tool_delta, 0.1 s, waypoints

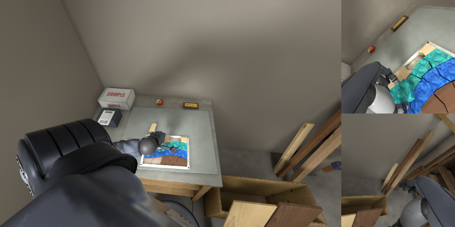R 559 298 24, 0 100 0, 64 0 77, 96, tips 15 -12 123, 21 106 124, 4 106 125, -13 107 122, -28 104 102. L -50 671 331, 0 100 0, -23 0 -97, 25, tips 15 -19 124, 16 -73 125, 6 -45 62, -10 -42 56, -22 -42 51. Head 40 50. Camera 736, 0 77 64, 100 0 0

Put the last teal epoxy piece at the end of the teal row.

R500500500 L429501509500500509485t502479495i502521494m500501501r500500500l500500500 E498500
